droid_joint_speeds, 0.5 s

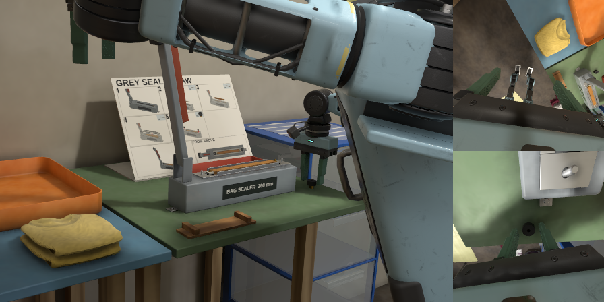R joints -38 39 56 110 63 -87 -77, 125 -625 29, 2 0 -100, 82 -58 2, 42. L joints 119 9 -71 76 -85 112 -110, 496 20 380, 0 0 -100, 0 -100 0, 110. Torso joints 464. Base. Camera 177 868 441, 12 -97 -23, -99 -13 4

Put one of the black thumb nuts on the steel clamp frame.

[0.00, 0.00, -0.01, -0.01, -0.01, 0.01, 0.00, 0.84, 0.00, 0.00, 0.00, 0.00, 0.00, 0.00, 0.00, 0.00, 0.000, 0.000, 0.000, 0.000]
